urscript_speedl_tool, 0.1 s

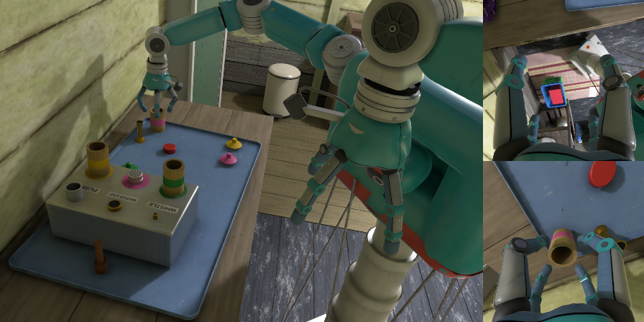R -195 599 1109, 0 100 0, -99 0 -15, 59, tips 0 -36 123, 36 0 123, 0 36 123, -36 0 123. L 165 297 364, 0 100 0, -44 0 90, 126, tips 0 73 123, 73 0 123, 0 -73 123, -73 0 123. Base. Camera 679, 7 57 82, 99 -12 0

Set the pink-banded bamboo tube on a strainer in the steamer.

speedl(in_tool([0.000, -0.004, 0.034, 0.00, 0.00, 0.00]), a=5) # right
rq_move(156) # right
set_thumb([0.000, 0.012, 0.000]) # right
set_index([-0.015, 0.000, 0.000]) # right
set_middle([0.000, -0.015, 0.000]) # right
set_ring([0.025, 0.000, 0.000]) # right
speedl(in_tool([0.000, 0.000, 0.000, 0.00, 0.00, 0.00]), a=5) # left
rq_move(0) # left
set_thumb([0.000, 0.000, 0.000]) # left
set_index([0.000, 0.000, 0.000]) # left
set_middle([0.000, 0.000, 0.000]) # left
set_ring([0.000, 0.000, 0.000]) # left
set_base([0.000, 0.000, 0.00])
